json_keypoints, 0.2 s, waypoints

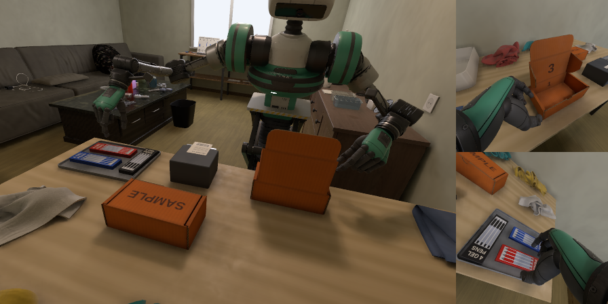R 489 -511 89, -1 0 -100, 100 -9 -1, 40, tips 15 9 124, 15 84 125, 6 43 74, -10 41 66, -21 39 60. L 476 202 110, -2 -58 -82, -99 14 -7, 27, tips 15 -18 125, 15 -76 126, 6 -43 74, -10 -40 66, -21 -39 60. Base. Camera 1093 17 412, -86 -19 -46, -26 96 8
{"right": {"points": [491.0, -511.3, 208.8, 459.6, -508.3, 89.2, 519.0, -513.7, 88.4], "thumb": [15.2, 9.1, 124.4], "index": [14.8, 84.2, 125.2], "middle": [6.4, 43.4, 74.1], "ring": [-10.0, 40.6, 66.4], "little": [-21.2, 38.6, 59.9]}, "left": {"points": [479.0, 271.1, 208.3, 452.7, 205.0, 108.8, 499.5, 198.4, 112.1], "thumb": [15.1, -17.6, 124.5], "index": [15.3, -76.4, 125.8], "middle": [6.4, -43.5, 74.3], "ring": [-10.0, -39.9, 66.3], "little": [-21.0, -38.7, 59.9]}, "base": [0.0, 0.0, 0.000]}

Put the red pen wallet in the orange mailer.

{"right": {"points": [491.0, -511.2, 208.7, 459.4, -508.2, 89.1, 519.3, -513.7, 88.3], "thumb": [15.4, 9.2, 124.4], "index": [14.8, 84.4, 125.2], "middle": [6.4, 43.5, 74.8], "ring": [-10.0, 40.7, 66.4], "little": [-20.9, 38.6, 59.9]}, "left": {"points": [486.0, 292.4, 201.8, 463.4, 216.6, 108.5, 511.0, 216.7, 109.0], "thumb": [14.9, -17.4, 124.6], "index": [15.3, -76.2, 125.8], "middle": [6.4, -43.3, 73.6], "ring": [-10.0, -39.9, 66.1], "little": [-20.6, -38.6, 60.0]}}
